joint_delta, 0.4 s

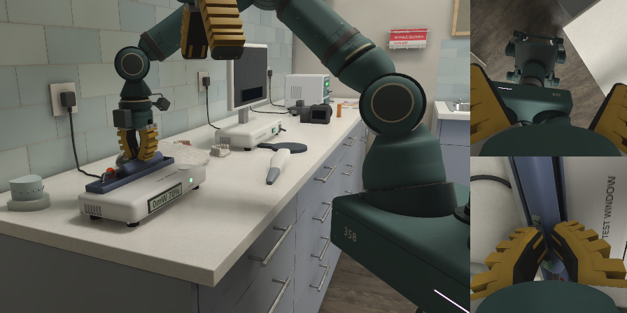R joints 39 26 17 96 -32 55 -51, 505 -447 99, 0 0 -100, -71 71 0, 7. L joints -40 25 -3 91 -15 76 42, 463 -40 305, 0 0 -100, 0 -100 0, 87. Torso joints 124. Camera 602 415 308, -34 -91 -25, -94 35 -1

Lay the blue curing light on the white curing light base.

R500500500500500501500539 L500500500500500500500501
